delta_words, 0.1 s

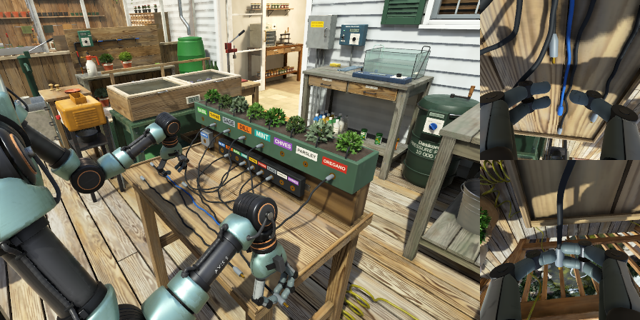R 74 586 420, 22 96 -17, 76 -6 65, 6, tips 0 -13 130, 12 9 130, -12 10 132. L -291 578 1004, -8 98 19, -76 6 -65, 24, tips 0 21 129, 12 -21 131, -12 -20 130. Base. Camera 629, -1 47 89, 100 3 0

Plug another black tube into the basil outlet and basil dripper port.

R right 0 close 6t500518488i500486491m500483489 L left 6 down 25 away 3 ccw 2t500500500i500499500m500500500 B500500500
